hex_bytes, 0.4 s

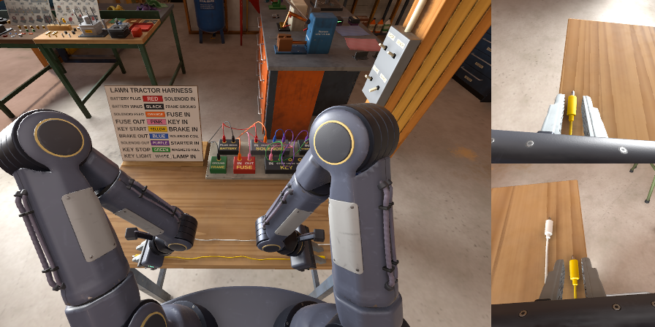R 220 659 215, 72 69 -1, -1 0 -100, 22. L -316 660 219, -72 69 0, 1 0 100, 22. Base. Head 0 49. Camera 692, 0 75 66, 100 0 0

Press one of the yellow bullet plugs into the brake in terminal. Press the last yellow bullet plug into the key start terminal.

77B80788880C8B37F0CC07867FF88C7FE8BA7F4CC0800800800800800
